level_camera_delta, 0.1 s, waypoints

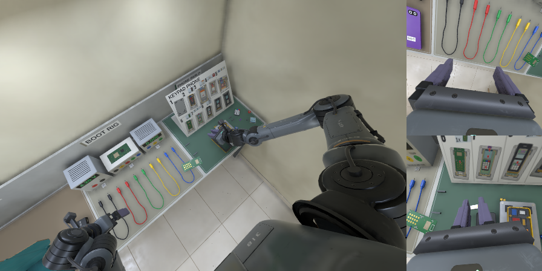R 50 811 376, -59 69 43, 59 0 81, 21. L -341 664 -70, 0 99 16, 71 -11 70, 94. Base. Head -40 66. Camera 891, 0 91 41, 100 0 0

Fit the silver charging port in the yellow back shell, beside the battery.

R574502498500514500498 L500499500500500500500 B500500500 E501500
